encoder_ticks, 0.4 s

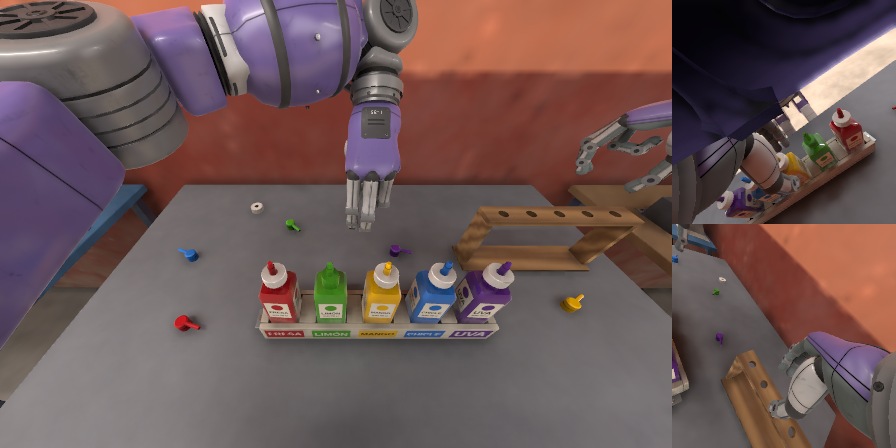R joints 137 83 -90 88 106 -75 -24, 489 -441 288, 0 0 -100, 87 49 0, 46, tips 15 16 124, 24 77 125, 6 77 125, -10 40 66. L joints 131 4 -93 66 136 -111 -113, 434 -33 265, 0 0 -100, 100 -4 0, 46, tips 15 -16 124, 23 -77 126, 6 -77 125, -10 -40 66. Torso joints 405. Base. Head 0 45. Camera 176 1 488, 71 0 -71, 0 -100 0
3607,2996,1028,3048,3258,1190,1775,46,15,16,124,24,77,125,6,77,125,-10,40,66,3541,2096,992,2799,3595,787,757,46,15,-16,124,23,-77,126,6,-77,125,-10,-40,66,405,0,0,2048,2048,2560

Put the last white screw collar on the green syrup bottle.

3607,2997,1028,3046,3259,1190,1772,46,14,16,124,23,77,125,6,77,125,-10,40,65,3541,2094,992,2797,3595,787,759,46,15,-16,124,23,-77,126,6,-77,125,-10,-41,65,405,27,59,2049,2048,2560
